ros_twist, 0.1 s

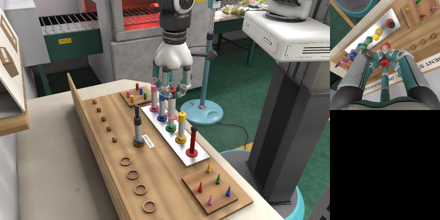R 483 269 232, 0 0 -100, 92 40 0, 17, tips 0 -16 146, 15 -5 145, 10 13 145, -10 14 146, -16 -5 146. Base. Camera 554 879 588, -7 -82 -56, -100 8 1

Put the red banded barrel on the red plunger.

twist: {linear: {x: -0.106, y: 0.110, z: 0.011}, angular: {x: 0.00, y: 0.00, z: 0.00}}
gripper: {position: 0.003}
thumb: {thumb_x: 0.000, thumb_y: 0.000, thumb_z: 0.000}
index: {index_x: 0.000, index_y: 0.000, index_z: 0.000}
middle: {middle_x: 0.000, middle_y: 0.000, middle_z: 0.000}
ring: {ring_x: 0.000, ring_y: 0.000, ring_z: 0.000}
little: {little_x: 0.000, little_y: 0.000, little_z: 0.000}
cmd_vel: {linear: {x: 0.000, y: 0.000}, angular: {z: 0.00}}
